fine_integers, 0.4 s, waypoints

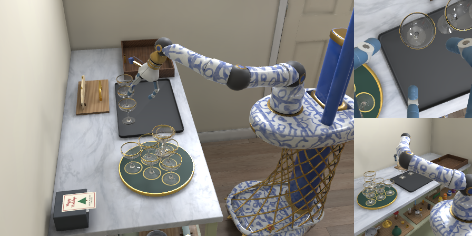R 694 -173 197, 40 -22 -89, -80 -56 -22, 97, tips 0 -56 147, 49 28 147, -49 28 147. Camera 923 1262 1135, -22 -77 -60, -96 26 1
69380,-17308,19701,-26693,14748,-7355,9693,0,-5630,14661,4940,2840,14654,-4864,2799,14652

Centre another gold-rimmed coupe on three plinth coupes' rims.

71241,-30419,15367,-25370,17585,-8127,9682,0,-5664,14665,4915,2816,14655,-4890,2777,14626
